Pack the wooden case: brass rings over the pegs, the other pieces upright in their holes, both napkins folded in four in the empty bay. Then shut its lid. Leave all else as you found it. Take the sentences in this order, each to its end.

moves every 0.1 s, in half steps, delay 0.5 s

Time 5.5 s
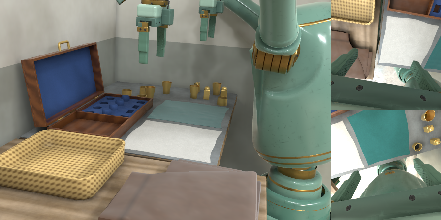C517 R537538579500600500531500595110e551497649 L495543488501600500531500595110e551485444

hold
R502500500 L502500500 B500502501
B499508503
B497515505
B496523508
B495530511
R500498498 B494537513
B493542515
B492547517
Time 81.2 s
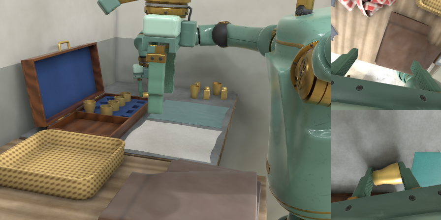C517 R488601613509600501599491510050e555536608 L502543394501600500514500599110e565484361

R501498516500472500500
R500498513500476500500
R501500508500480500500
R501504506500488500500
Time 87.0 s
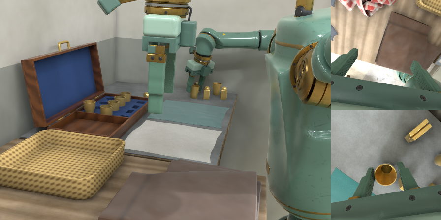C517 R532597632484597520579500562044e613540615 L502543394501600500514500599110e565485361

R500498500500500500497
hold
hold
hold
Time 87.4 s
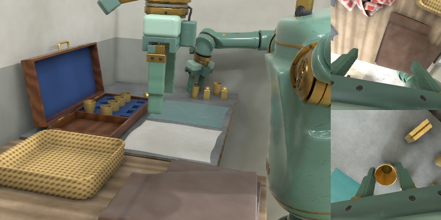C517 R532597632484597520579500562039e613540615 L502543394501600500514500599110e565485361

R503486500
R500470500
R500450500
R498438499
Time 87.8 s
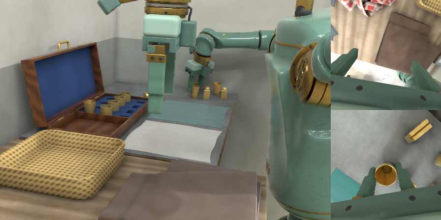C517 R532597632484597520579500562039e613540615 L502543394501600500514500599110e565485361

R490434493
R478438483
R462454471
R448474463
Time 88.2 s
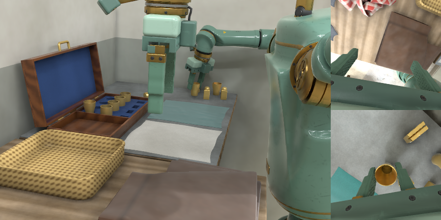C517 R532591632484597520579500562039e613539616 L502543394501600500514500599110e565485361

R442490458500498500500
R441496455
R443498456500498500500
R443496456e438482503
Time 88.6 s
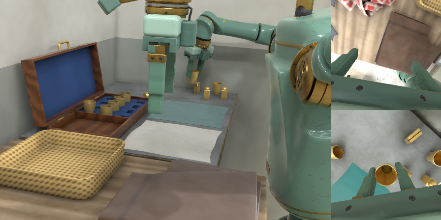C517 R527579629484597520579500562039e608537617 L502543394501600500514500599110e565485361

R441496455500498500500e437480500
R441496455e435478496
R441498455
R440496457502498501500
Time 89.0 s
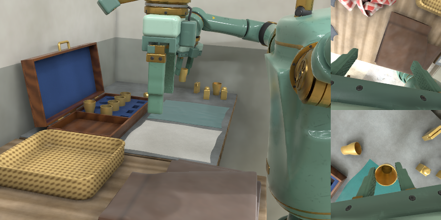C517 R515578620484597520578500562039e595534618 L502543394501600500514500599110e565485361

R443496456
R444496457499498502500
R443496456499498502500
R441498455
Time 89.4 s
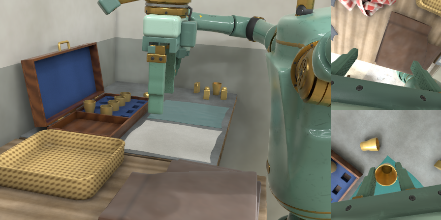C517 R503577611485597520578499563039e582530617 L502543394501600500514500599110e565485361

R440496454500498500500
R441496455
R443496456500498500500
R444498457
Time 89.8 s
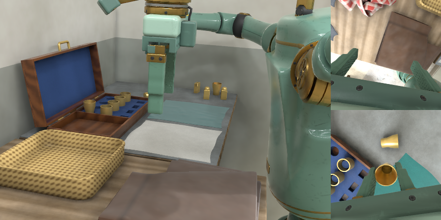C517 R491577602484597520577500564039e568528614 L502543394501600500514500599110e565485361

R443496456500498503500
R441496455500498503500
R441496455
R441496455500498500500
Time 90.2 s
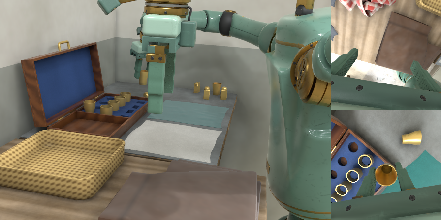C517 R478576593485597520576499565039e555526608 L502543394501600500514500599110e565485361

R440496457
R441496455502498501500
R444502455502498501500
R450510454
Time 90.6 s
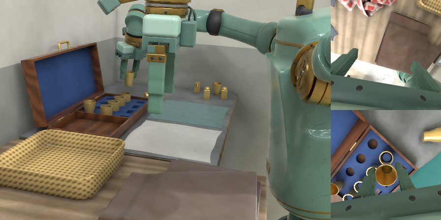C517 R466576584484597519576499565039e542525599 L502543394501600500514500599110e565485361

R455520453
R463530454
R476538466
R488544483
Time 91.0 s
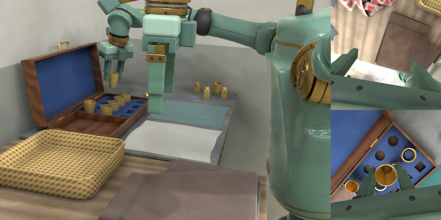C517 R454576574484597520575499566039e531525587 L502543394501600500514500599110e565485361

R496538495
R500528500
R501514498
hold
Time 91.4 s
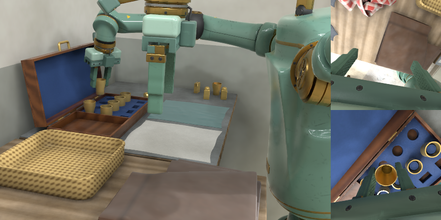C517 R446582565484597520575499566039e524529576 L502543394501600500514500599110e565485361

hold
hold
R502498501
R500502503
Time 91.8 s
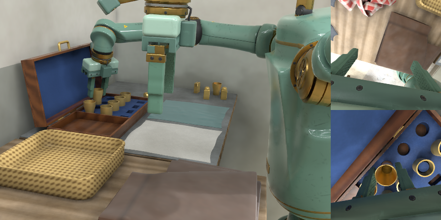C517 R445589564484597520575499566039e523532575 L502543394501600500514500599110e565485361

R500506503
R502508501
R501508498
R500508500
R500508500
R502508501
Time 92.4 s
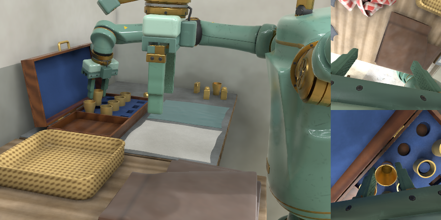C517 R445589565484597520575499567039e523533575 L502543394501600500514500599110e565485361

R503508500
R503506500
R500506500
R500508500
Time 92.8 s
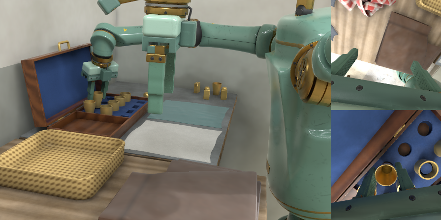C517 R445591565484597520575499566039e523534575 L502543394501600500514500599110e565485361

R501508498
R503504500
hold
hold
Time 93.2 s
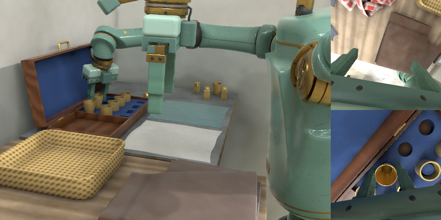C517 R445593565484597520575499566039e523535575 L502543394501600500514500599110e565485361

hold
R500498500500500500508
hold
hold
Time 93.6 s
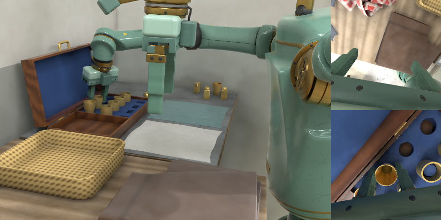C517 R445594565484597520575499566039e523535575 L502543394501600500514500599110e565485361

hold
hold
hold
R503482500
R506460499
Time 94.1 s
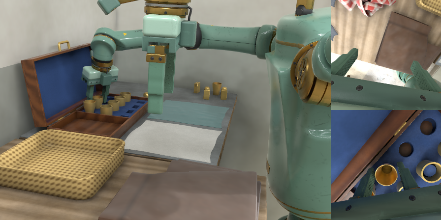C517 R445594565484597520575499566047e523535575 L502543394501600500514500599110e565485361

R512436504499500502500
R518430509496504502500
R523446515489512501500
R526472522482520501503
R528492529476524502500
R533498533475526503500
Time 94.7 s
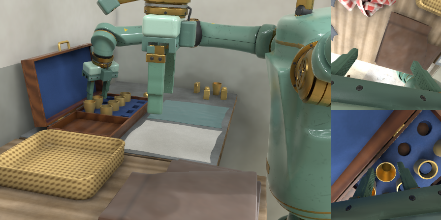C517 R446587565483597519575500567047e524531577 L502543394501600500514500599110e565485361

R534500534475526503500
R533500533476526505500
R533500533476526505500
R533500533476526502500
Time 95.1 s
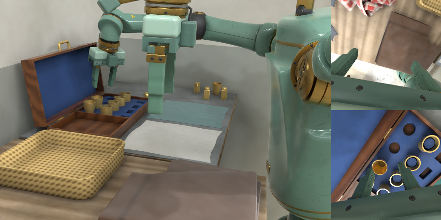C517 R451580569484598510582508557050e529528585 L502543394501600500514500599110e565485361

R533498536475526503500
R532498534475526503503
R533498536475526503500
R532498534475524503500
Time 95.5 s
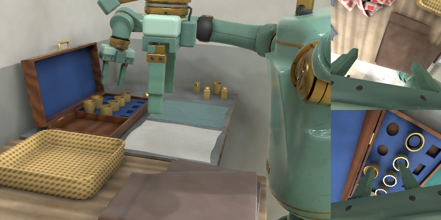C517 R458580576481598496591519538050e538532596 L502543394501600500514500599110e565485361

R532498534476524505500
R532498534476526505500
R532498534476526502500
R530498536475526503500
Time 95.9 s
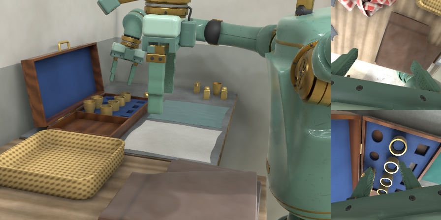C517 R464580583477596483595526516053e548535604 L502543394501600500514500599110e565485361

R529496535476524505500
R530496536476524505503
R530498536475526503500
R530500536475526503500
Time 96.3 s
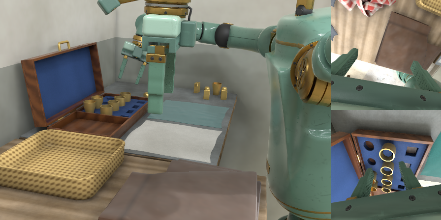C517 R471580590470591472595530494053e559538611 L502543394501600500514500599110e565485361

R530500536476526505500
R529504535476526505500
R528508536475526503500
R528512536475524503500
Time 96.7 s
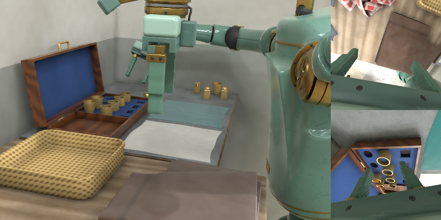C517 R477579598461584462591529471056e570540615 L502543394501600500514500599110e565485361

R528516536476524505500
R528520536478526503500
R528526536478526503500
R526528535476526505500
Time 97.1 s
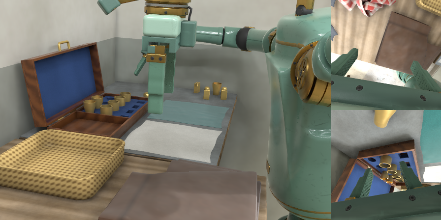C517 R482580605451576456583525450056e581540617 L502543394501600500514500599110e565485361

R525530537476526505500
R525530537476526505500
R523528533479524504500
R521524529482520504500
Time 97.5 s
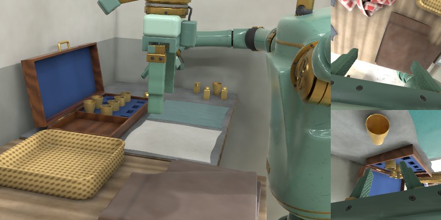C517 R488585613442567454572516433056e589539618 L502543394501600500514500599110e565485361

R515518519486514502500
R512512514490510500500
R507506508
R502500504499502502500
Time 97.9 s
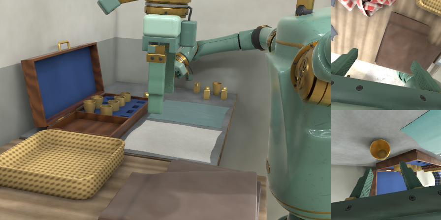C517 R493591620431557455558506419056e595538618 L502543394501600500514500599110e565485361

hold
hold
hold
hold
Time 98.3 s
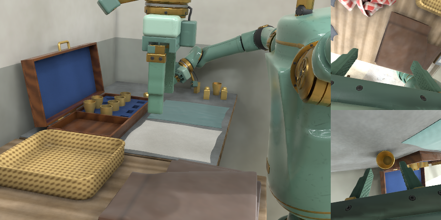C517 R495594623428553456551500414056e596538618 L502543394501600500514500599110e565485361

R501500498
R500500497
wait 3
R498504496499498502500
R493510492498496503497
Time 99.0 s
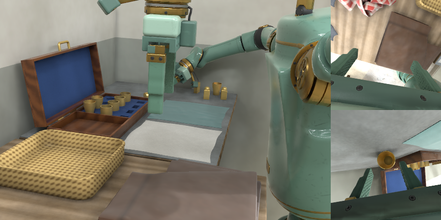C517 R495594623427553456551500414056e596538618 L502543394501600500514500599110e565485361

R487518487496494505500
R482522484496494505500
R481522485496496505500
R483520487
R486516489
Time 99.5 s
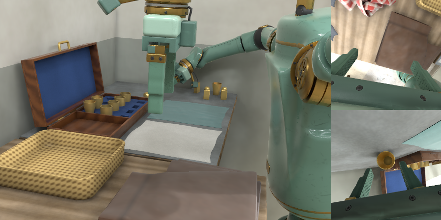C517 R494595623427552455552500415056e595539618 L502543394501600500514500599110e565485361

R490510493
R495504496
hold
hold
